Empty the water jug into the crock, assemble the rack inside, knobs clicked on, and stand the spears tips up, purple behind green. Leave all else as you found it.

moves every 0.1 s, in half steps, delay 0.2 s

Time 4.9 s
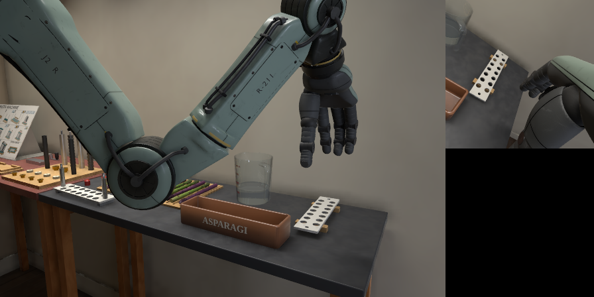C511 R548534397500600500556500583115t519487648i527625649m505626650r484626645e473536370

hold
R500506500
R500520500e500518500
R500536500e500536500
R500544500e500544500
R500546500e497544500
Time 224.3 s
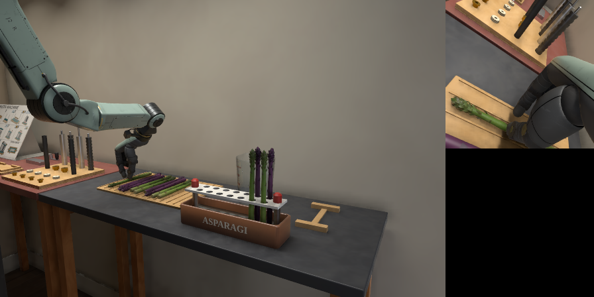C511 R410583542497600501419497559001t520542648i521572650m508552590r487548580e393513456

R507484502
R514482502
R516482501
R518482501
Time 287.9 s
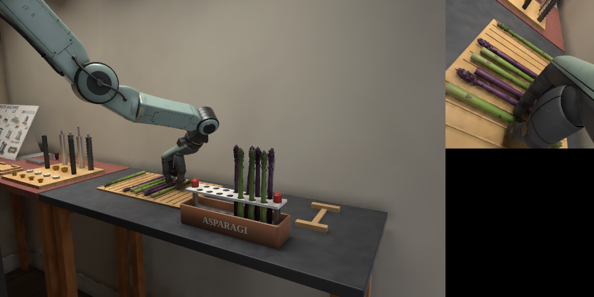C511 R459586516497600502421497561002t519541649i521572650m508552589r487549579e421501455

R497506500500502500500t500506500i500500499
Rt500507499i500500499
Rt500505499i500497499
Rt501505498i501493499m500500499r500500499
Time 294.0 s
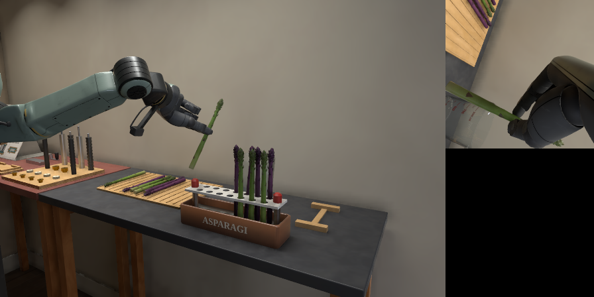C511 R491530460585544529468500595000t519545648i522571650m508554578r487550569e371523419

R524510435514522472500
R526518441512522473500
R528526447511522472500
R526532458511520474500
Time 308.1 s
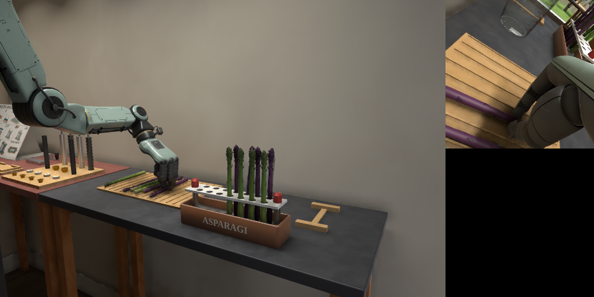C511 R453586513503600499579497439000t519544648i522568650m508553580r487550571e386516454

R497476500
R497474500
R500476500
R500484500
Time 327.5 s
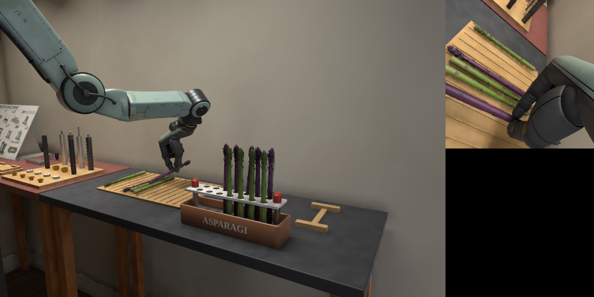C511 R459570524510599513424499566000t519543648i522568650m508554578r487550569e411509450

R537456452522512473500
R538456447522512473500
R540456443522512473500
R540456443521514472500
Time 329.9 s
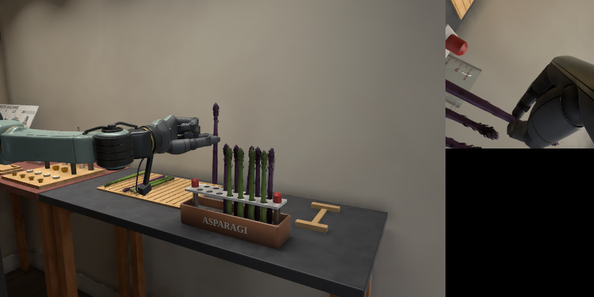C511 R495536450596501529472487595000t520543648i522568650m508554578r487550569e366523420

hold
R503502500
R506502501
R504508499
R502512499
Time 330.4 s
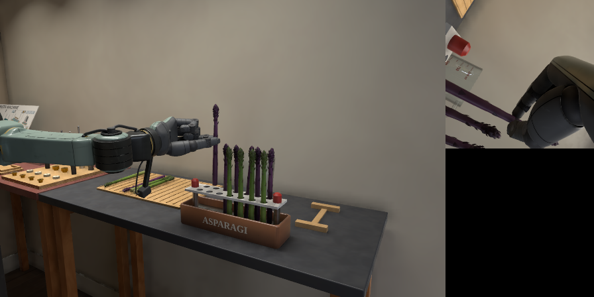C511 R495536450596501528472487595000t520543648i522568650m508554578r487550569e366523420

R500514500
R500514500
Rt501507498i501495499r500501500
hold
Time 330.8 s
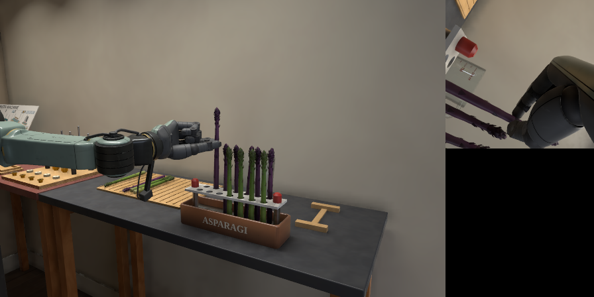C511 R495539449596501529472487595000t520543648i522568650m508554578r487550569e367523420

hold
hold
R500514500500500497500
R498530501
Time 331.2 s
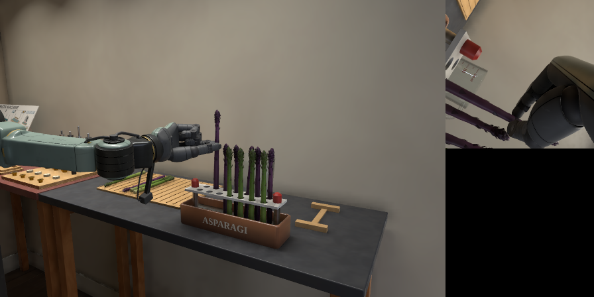C511 R495540449596501529472487595000t520544648i522569650m508554578r487551569e367523420

R498544501499500498500
R498554501
R498554501499500498500
R497548502499500498500
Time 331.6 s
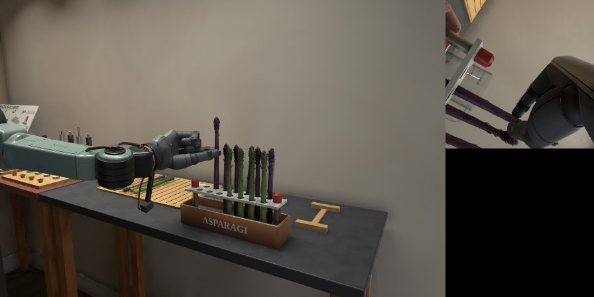C511 R495547450596500529472488595000t520544648i522569650m508554578r487551569e369523420

R498540501
R500532500
R500524500
R500518500
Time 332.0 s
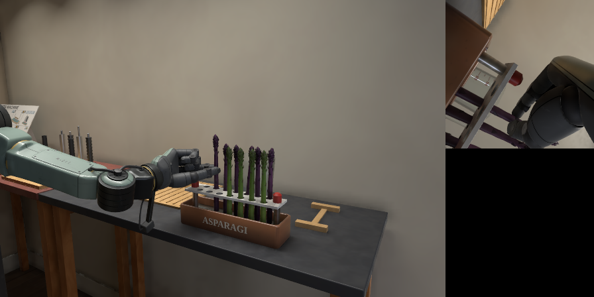C511 R495557450596498529471489595000t520544648i522569650m508554578r487551569e372523419

R500510500
hold
hold
Rt501504499i501496499
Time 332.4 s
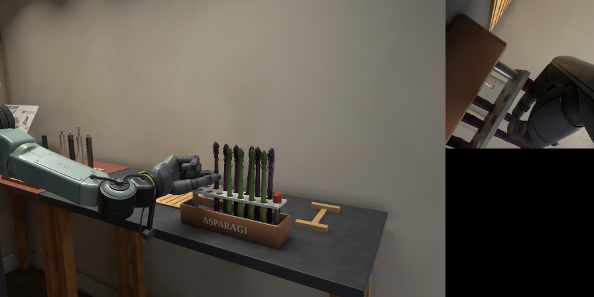C511 R495560450596499529472488595000t520544648i522569650m508554578r487551569e373523419

Rt500501500i500499500
Rt500499500i500501500
hold
Rt500499500i500501500
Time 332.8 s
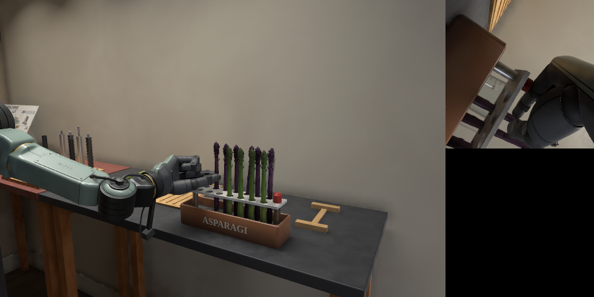C511 R495560450596499529472488595000t520543649i521570651m508554578r487551569e373523419

Rt500499500i500501500
Rt500497500i500503500
Rt500495500i499507499m500500502r500499503
Rm500499506r500498506
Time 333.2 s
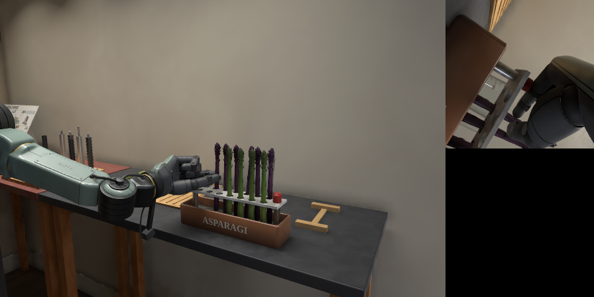C511 R495560450596499529472488595001t519542648i521571651m508554578r487551569e373523419

Ri499506499m500500505r500498507
R497502500i500503500m500499507r500499506
R482502496t500499500m500499505
R466500491t500501500i500503500m500500505r500500503
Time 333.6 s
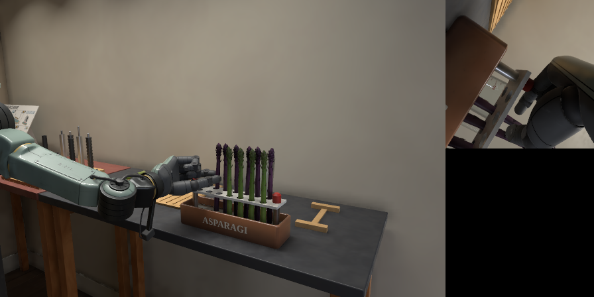C511 R495560450596499529471489595009t519537648i520578649m508553584r487549576e373523419

R453496488498500501500t500502500i499500500
R447490490496498505500t500506499i500495499m500500498r500500498
R440486503490492513500t500501500i500498500m500500501r500499500
R438480517486488521500t500500501i500497501r500500501
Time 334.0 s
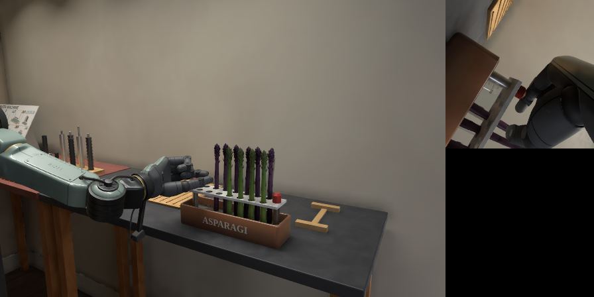C511 R487560448596501529471489595009t519539648i520580650m508553589r487549580e364523421

R437480532482486526500t500499501
R436484548480486527500i500496500
R437490560482484529500t500503499
R440496567482484529500t501506498i501494498m500500497r500500498
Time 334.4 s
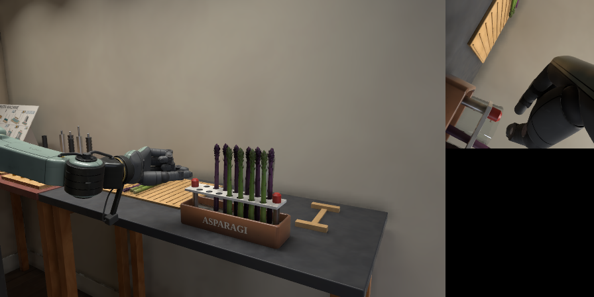C511 R473557453591520536464495593006t519540649i521576651m508552590r487549580e350521424

R443500575482484529500t500501500i500499500m499500500r500499500
R444502579483484528500t500502500i500498500m500500499r500500499
R447504580483482528500t500503499i500496499m500500496r500500497
R449506578483484528500t500497500i500500501m500500501r500500501
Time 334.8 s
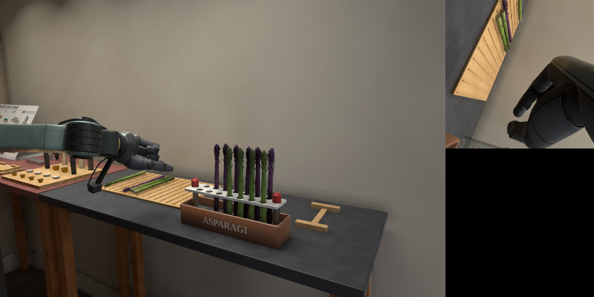C511 R459557469580545540455500589001t520543648i521573650m508552589r487548579e344520419

R451506579484484525500r500500502
R453508580485484524500i500502501m500500503r500500502
R451508582485486526500
R449510586483486528500
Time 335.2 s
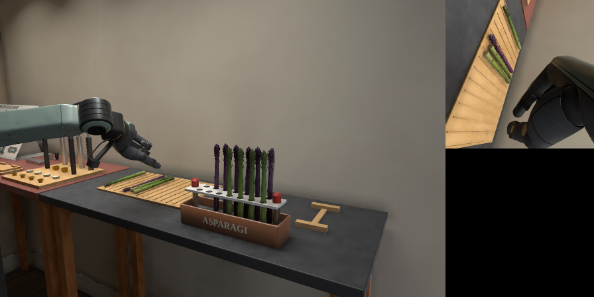C511 R447560486565564540445503584002t520541648i521573651m508552589r487548580e349521412

R447510590482484526500
R445512591480484527500
R444512592482486529500
R443514595482486529500
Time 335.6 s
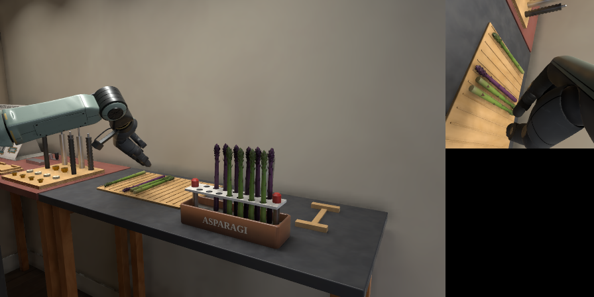C511 R435562504547581535437503578003t520540648i522572650m508552590r487548580e362523415

R442516593480484530500
R444518592479486528500
R446522588479486528500
R449528583477486530500
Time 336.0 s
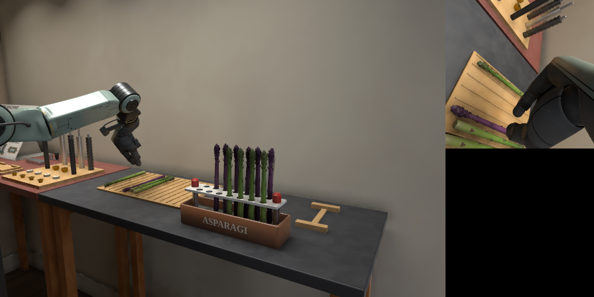C511 R421566524527593525430501571003t520540648i522572650m508552590r487548580e377522429

R457530572479488528500
R466530555482490523500
R476528538486492518500
R485522524491494514500
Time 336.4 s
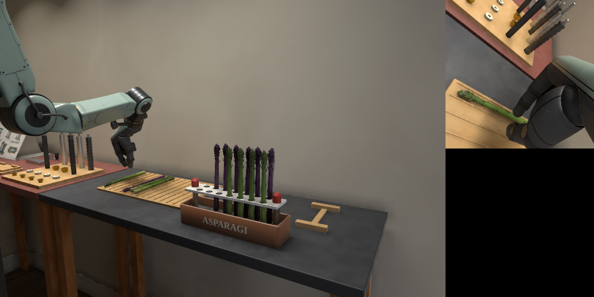C511 R410573540507599509424499565003t520540648i522572650m508552590r487548580e387517448

R494514512494496509500
R498506504
hold
hold
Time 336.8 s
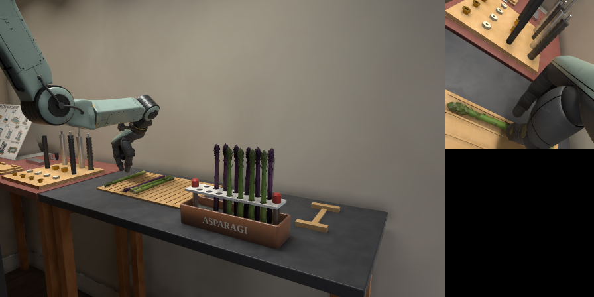C511 R407578544498600501421497562003t520540648i522572650m508552590r487548580e391514455

hold
R501514502
R502526503500500503500
R502528503
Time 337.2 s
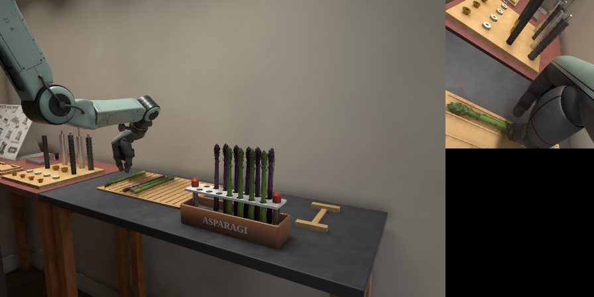C511 R407578544498600502421497562003t520540648i522572650m508552590r487548580e391514455

R501522502500500500500
R500518500
R499514498
R499512498
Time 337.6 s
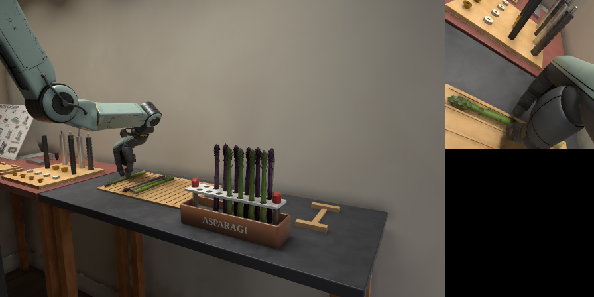C511 R408584544497600501421496562003t520540648i522572650m508552590r487548580e392513457

R500510500
hold
hold
Rt499500501i500498500
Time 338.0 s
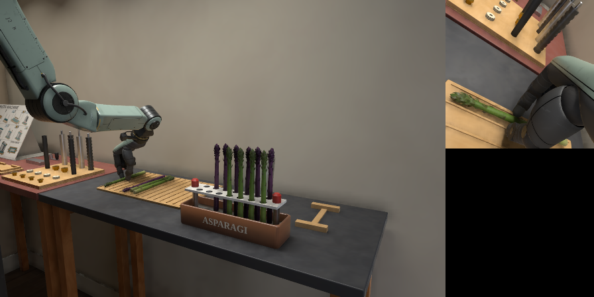C511 R408586544497600502421496562003t520540648i522572650m508552590r487548580e392513457

Rt499504501i500495500
Rt499504500i500494500
R500506500t499506500i500499500
Rt499507499
Rt500502499i501497499
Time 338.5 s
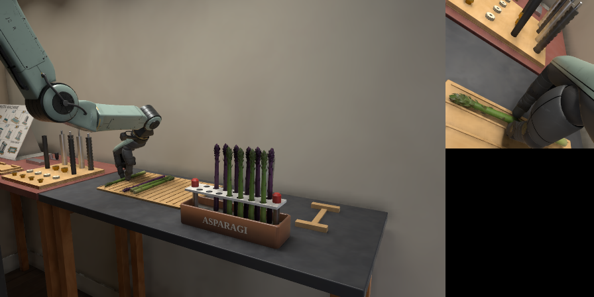C511 R407585544497600502421497562000t520542649i521570651m508552590r487548580e392513457

Rt500504498i501491498m500500499r500500499
Rt501506498i502488497m500499496r500500496
Rt500507498
R499502498m500500496r500500496
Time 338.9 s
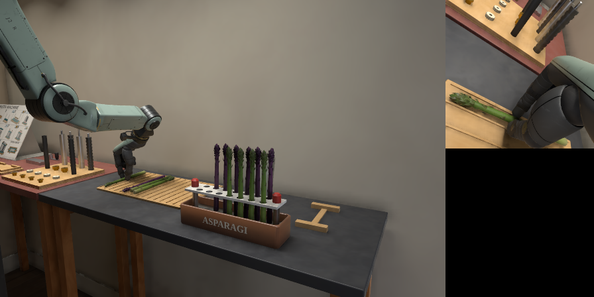C511 R407586544497600502421496562000t520544649i521569651m508552588r487548578e392513457

R500498497i501491497m500500496r500500497
R503492498m500500496r500500497
R506488495t501507498m500500496r500501497
R511490492
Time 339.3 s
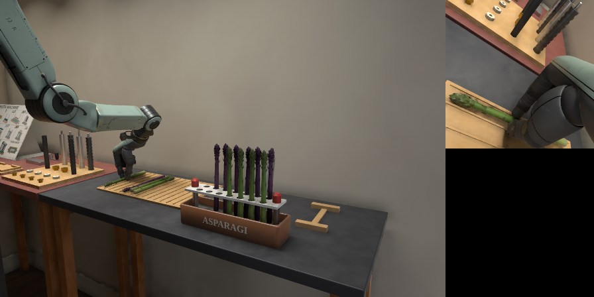C511 R408585544497600502421496562000t519544649i522568651m508552583r487548574e392513457

R516500491m500501497r500501497
R511510494
R503516498t500505498i501494498r500501499
R500512500t500502500i500498500m500500501r500500501
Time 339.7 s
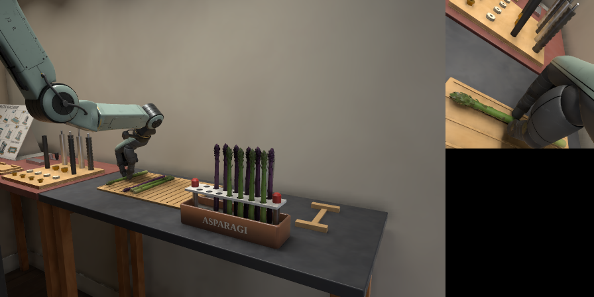C511 R410585543497600502421496562000t520544649i522568651m508553579r487550570e393513456

Rt500499500i500501500m500499501
Rm500499501r500499501
Rt500499500i500501500
Rt500499500i500501500
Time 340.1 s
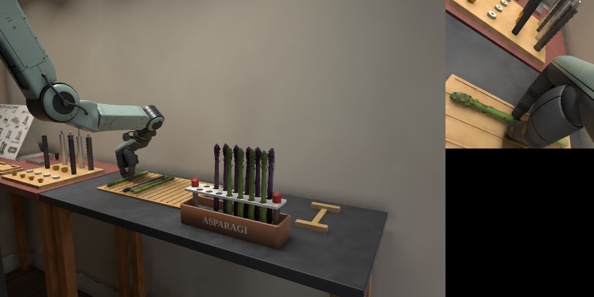C511 R410586543497600502421496562000t519542649i522569651m508552580r487550571e393513456

Rt500501500i501496499m500500510r500499509
Rt500505499i501492498m500500508r500499507
Rt500506498i501491497m500501501r500501501
Rt500507498m500500496r500500496
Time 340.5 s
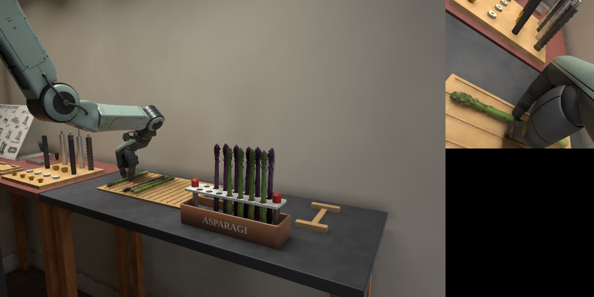C511 R410586543497600502421496562000t520542649i522569651m508552587r487548578e393513457

Ri501493498m500500496r500500497
Rm500500496r500500497
Rm500500496r500501497
hold
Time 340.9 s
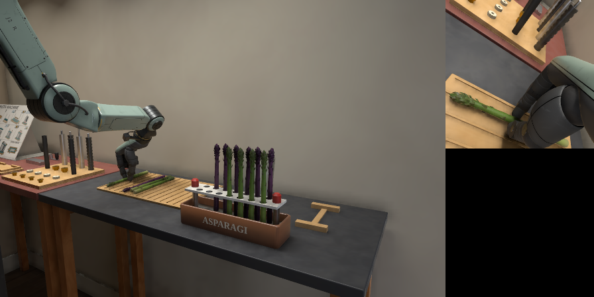C511 R410586543497600502421497562000t519543648i522568651m508552582r487549574e393513457

R500500500m500501497r500501497
R500494500
R500484500
R500476500
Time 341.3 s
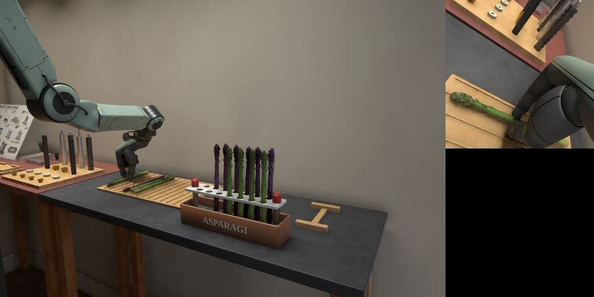C511 R410585543497600502421497562000t519543648i522568651m508553578r487550570e393513456

R499474498
R499476498
R500484500
hold
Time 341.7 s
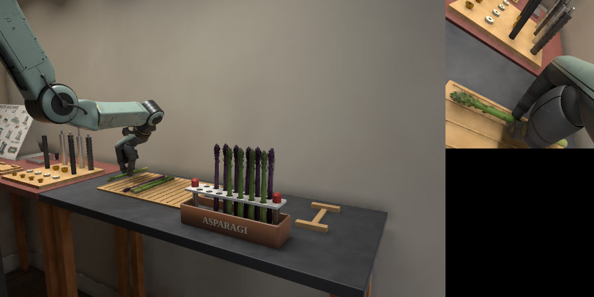C511 R410580542497600502421496562000t519543648i522568651m508553578r487550569e392514455

hold
hold
R502492499504502502500
R504484495508506504500
